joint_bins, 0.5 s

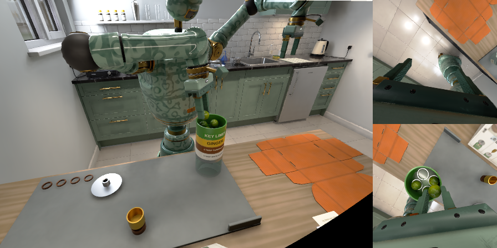R joints 116 50 -98 121 -114 100 19, 430 -191 1108, 17 6 -98, 34 -94 1, 30. L joints -8 135 18 96 164 -102 49, 424 392 1232, 0 0 -100, 0 -100 0, 110. Torso joints 356. Base. Camera 781 -557 1366, -66 55 -51, 64 77 -2

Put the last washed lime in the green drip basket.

118 96 130 103 124 122 138 67 128 128 128 128 128 128 128 255 128 128 128 128
